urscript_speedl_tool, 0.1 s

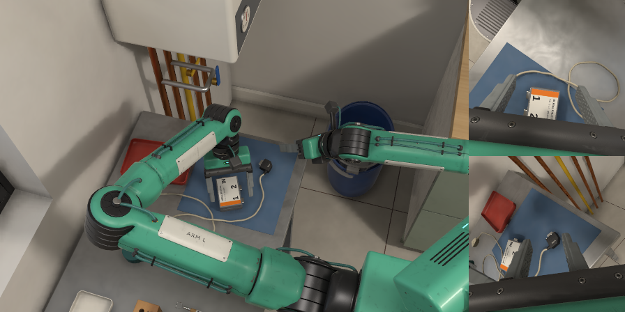R 81 1225 797, -66 63 41, 73 44 51, 44. L -77 1242 670, 5 89 -45, -99 -1 -13, 86. Camera 2238, -5 85 53, 100 6 0

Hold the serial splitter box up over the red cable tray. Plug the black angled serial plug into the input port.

speedl(in_tool([-0.006, -0.044, 0.081, 0.08, 0.22, -1.05]), a=5) # right
rq_move(154) # right
speedl(in_tool([-0.013, -0.004, 0.045, 0.00, 0.00, 0.00]), a=5) # left
rq_move(56) # left
